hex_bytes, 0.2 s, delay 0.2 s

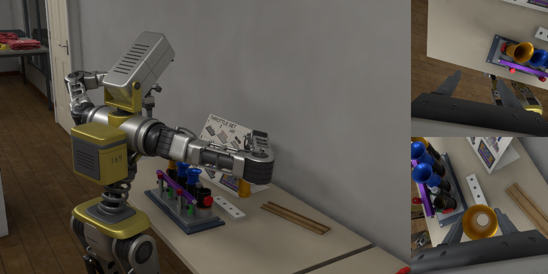R 164 719 1639, -15 87 47, 94 -1 33, 65. L -255 612 1967, 0 100 -1, 56 -1 -83, 80. Base. Camera 931, 1 33 95, 100 -2 0

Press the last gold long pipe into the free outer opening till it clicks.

9A565887F9548115DA7FF800800800800800800456800800800
